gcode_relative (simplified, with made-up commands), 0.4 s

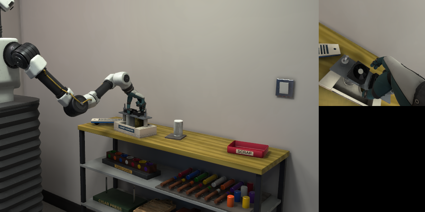R 569 -425 128, 1 0 -100, 95 -32 1, 78, tips 15 0 124, 24 93 126, 6 93 125, -10 41 66, -22 39 60. Base. Camera -1229 -1590 567, 86 48 -19, 49 -87 2

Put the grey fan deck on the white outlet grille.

G91 G1 X0.5 Y0.0 Z-13.2
